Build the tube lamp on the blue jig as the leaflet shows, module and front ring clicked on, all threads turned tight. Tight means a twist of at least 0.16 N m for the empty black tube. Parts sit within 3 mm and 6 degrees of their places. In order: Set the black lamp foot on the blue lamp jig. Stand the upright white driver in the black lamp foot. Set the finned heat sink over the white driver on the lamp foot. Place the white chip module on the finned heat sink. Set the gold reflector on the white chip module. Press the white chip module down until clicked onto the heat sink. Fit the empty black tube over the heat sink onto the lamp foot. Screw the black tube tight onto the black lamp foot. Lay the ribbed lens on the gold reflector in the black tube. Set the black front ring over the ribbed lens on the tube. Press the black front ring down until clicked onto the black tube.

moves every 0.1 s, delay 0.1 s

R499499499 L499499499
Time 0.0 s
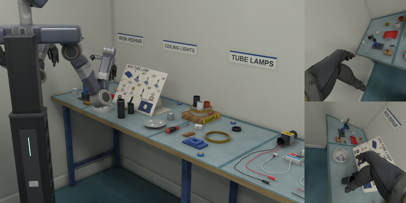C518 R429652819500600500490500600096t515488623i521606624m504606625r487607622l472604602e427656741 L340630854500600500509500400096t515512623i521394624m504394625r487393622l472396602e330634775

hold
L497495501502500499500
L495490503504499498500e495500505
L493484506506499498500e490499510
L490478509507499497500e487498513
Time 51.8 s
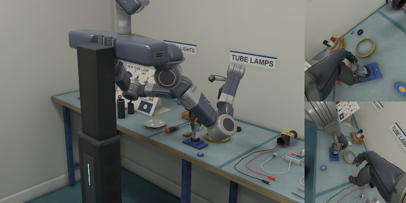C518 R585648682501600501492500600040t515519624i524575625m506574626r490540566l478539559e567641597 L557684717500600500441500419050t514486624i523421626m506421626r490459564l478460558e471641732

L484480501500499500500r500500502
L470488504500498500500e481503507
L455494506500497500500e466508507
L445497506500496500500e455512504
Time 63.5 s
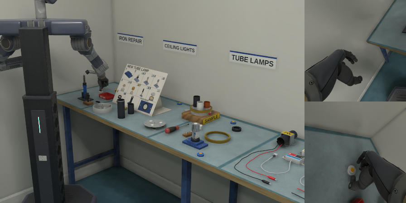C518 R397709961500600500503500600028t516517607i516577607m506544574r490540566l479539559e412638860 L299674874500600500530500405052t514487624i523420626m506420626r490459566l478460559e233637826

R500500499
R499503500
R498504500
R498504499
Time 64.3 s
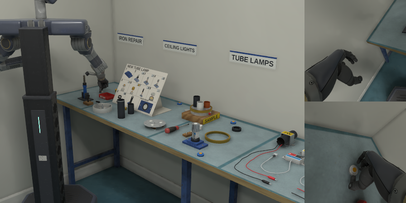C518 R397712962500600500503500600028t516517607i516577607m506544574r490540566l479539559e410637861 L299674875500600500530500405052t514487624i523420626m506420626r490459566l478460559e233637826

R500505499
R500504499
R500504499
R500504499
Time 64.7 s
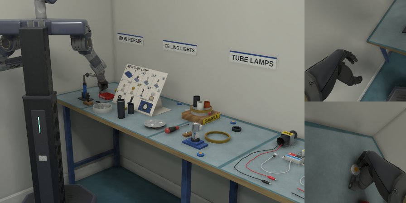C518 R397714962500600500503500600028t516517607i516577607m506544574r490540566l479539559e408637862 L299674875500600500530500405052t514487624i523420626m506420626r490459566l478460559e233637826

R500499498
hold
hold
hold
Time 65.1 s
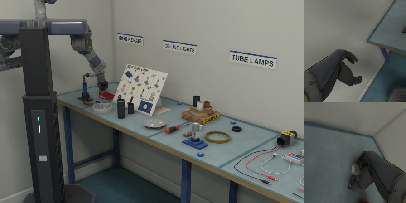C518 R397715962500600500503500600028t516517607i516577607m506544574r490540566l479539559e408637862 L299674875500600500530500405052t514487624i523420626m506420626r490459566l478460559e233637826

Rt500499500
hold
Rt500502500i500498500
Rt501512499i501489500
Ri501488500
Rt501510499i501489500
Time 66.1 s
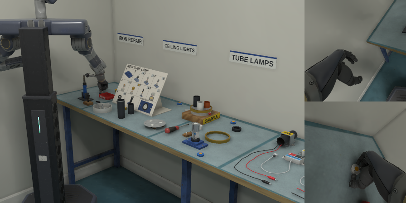C518 R397715962500600500503500600019t516523607i517570607m506544574r490540566l479539559e407637863 L299674874500600500530500405052t514487624i523420626m506420626r490459566l478460559e233637826

Rt501505499i501494499m500500497r500500497
Rt501505499i501493499m500500497r500500497l501500497
R500500499m500500497
Rm500500497r500500497
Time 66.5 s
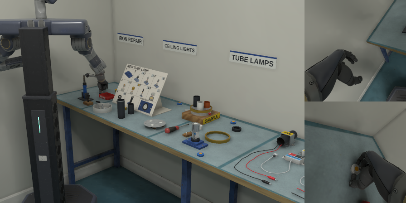C518 R397715962500600500503500600018t517523606i517569607m506544570r490540562l479539556e407636863 L299674874500600500530500405052t514487624i523420626m506420626r490459566l478460559e233637826

Rm500500497r500500497l500500498
hold
Rt500505498m500500497r500501498l500501498
hold
hold
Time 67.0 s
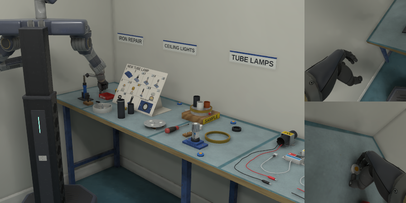C518 R397715962500600500503500600018t517523607i517569607m506544566r491540558l479539553e407636863 L299674874500600500530500405052t514487624i523420626m506420626r490459566l478460559e233637826

R500482498500499500500m500501498r499501499l500501499
R501463497499498500500
R503448492500496500500
R503444483500494500500r500501499l500501499
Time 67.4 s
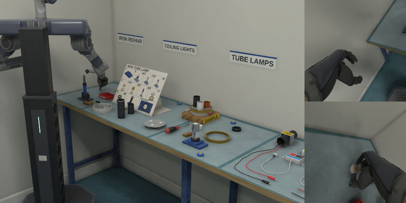C518 R397705961500600500501500600018t517523607i517569608m506545563r490541557l479541551e412638860 L299674875500600500530500405052t514487624i523420626m506420626r490459566l478460559e233637826

R505450469500492500500
R505462455499492500500e523517466
R503476443499491501500e517522457
R500486437499489501500e508525450
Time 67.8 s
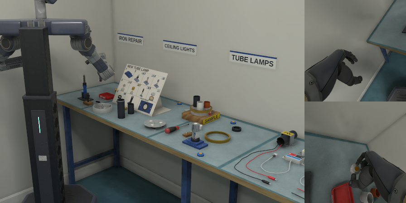C518 R399685946501600501490500600018t517523607i517569608m506545563r490542556l478542551e423644848 L299674874500600500530500405052t514487624i523420626m506420626r490459566l478460559e233637826

R495491434499489500500e498525448
R490492433499488500500
R483489436499488500500
R476485439499488500500
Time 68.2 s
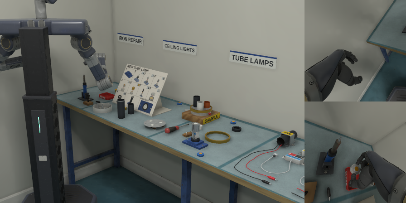C518 R397681917500600501474499596018t517523607i517569608m506545563r490542556l478542551e422655824 L299674874500600500530500405052t514487624i523420626m506420626r490459566l478460559e233637826

R468481446499489500500
R461477455498490500500
R456479469498491500500e495502499
R456487483499493500500e506499509
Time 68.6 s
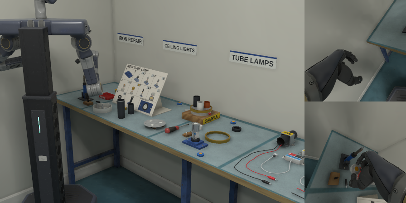C518 R382671896500600500459500591018t517523607i517569608m506545563r490542556l478542551e409662810 L299674874500600500530500405052t514487624i523420626m506420626r490459566l478460559e233637826

R468502493499495500500
R481515498499496501500
R491514500
R497505499
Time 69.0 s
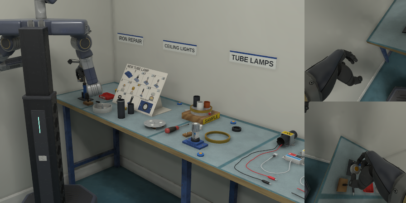C518 R370674894500600499453501588018t517523607i517569608m506545563r490542556l478542551e408662811 L299674875500600500530500405052t514487624i523420626m506420626r490459566l478460559e233637826

hold
hold
hold
B500499496
B500497489
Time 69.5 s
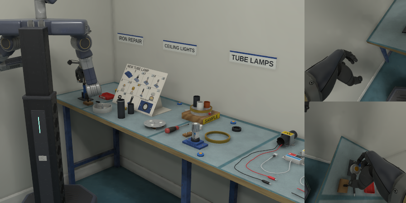C518 R369674894500600499453501588018t517523607i517569608m506545563r490542556l478542551e407662810 L299674875500600500530500405052t514487624i523420626m506420626r490459566l478460559e233637826

B501495481
R502500499 B501493473
B501491464
B501490457
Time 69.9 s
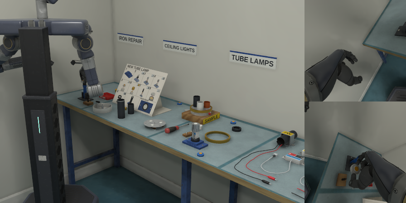C518 R379674892500600499459501591018t517523607i517569608m506545563r490542556l478542551e410662807 L307674877500600500524500403052t514487624i523420626m506420626r490459566l478460559e237637832

B501488450
B501486444
B501485438
B501484433
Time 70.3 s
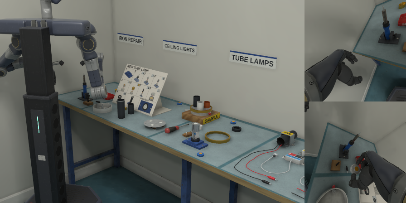C518 R400674884500600499474501597018t517523607i517569608m506545563r490542556l478542551e418662796 L327674882500600500508500400052t514487624i523420626m506420626r490459566l478460559e250637847

B501482428
B501481425
B501481422
B501480420
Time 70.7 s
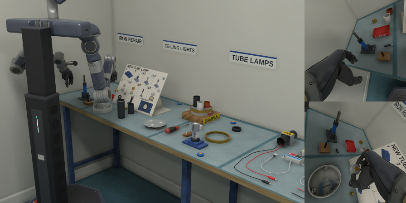C518 R425674871499600499493501600018t517523607i517569608m506545563r490542556l478542551e425662779 L353674882500600500488500401052t514487624i523420626m506420626r490459566l478460559e273637865

B501480419
B501480419
B501480419
B501480421
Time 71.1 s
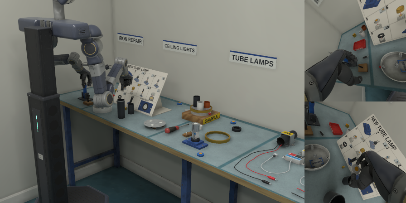C518 R451674847499600500518501598018t517523607i517569608m506545563r490542556l478542551e429662758 L384674876500600500464500407052t514487624i523420626m506420626r490459566l478460559e302637879

B501481424
B501482427
B501483431
B501485435
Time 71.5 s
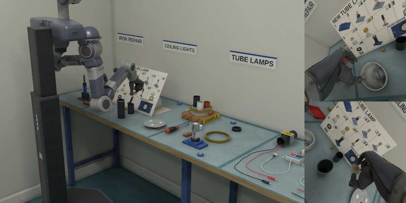C518 R472674815499600500543501590018t517523607i517569608m506545563r490542556l478542551e427662737 L415674860500600500441500419052t514487624i523420626m506420626r490459566l478460559e333637885

B501486441
B501487447
B501488454
B501491461
